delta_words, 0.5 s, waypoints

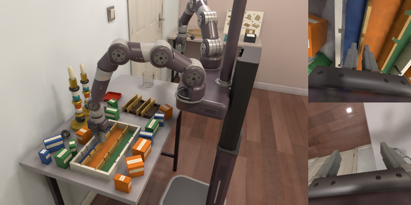R 210 574 1653, 0 100 0, -42 0 -91, 94. L -266 759 862, 0 100 0, 94 0 -34, 17. Base. Camera 813, 0 53 85, 100 -1 0

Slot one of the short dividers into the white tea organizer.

R right 0 tipaway 0 L right 41 up 107 away 70 cw 1 B500500500
